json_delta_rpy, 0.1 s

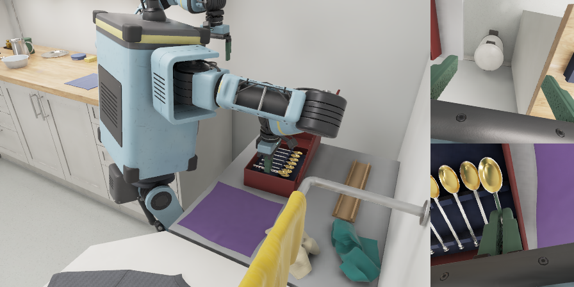R 280 -269 87, 0 0 -100, -87 -50 0, 4. L 331 153 387, 0 0 -100, -41 91 0, 110. Base. Camera -370 -987 750, 45 74 -50, 85 -53 -2

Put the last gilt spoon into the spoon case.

{}
